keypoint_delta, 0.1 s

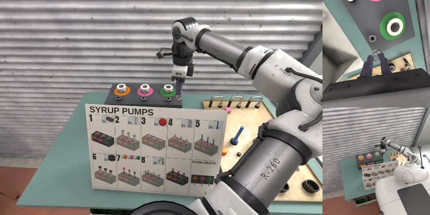R 73 370 490, 1 100 0, 27 0 96, 20. Base. Camera 567, 0 69 72, 100 0 0

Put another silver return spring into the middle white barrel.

R450495526506500521495500483 B500500500
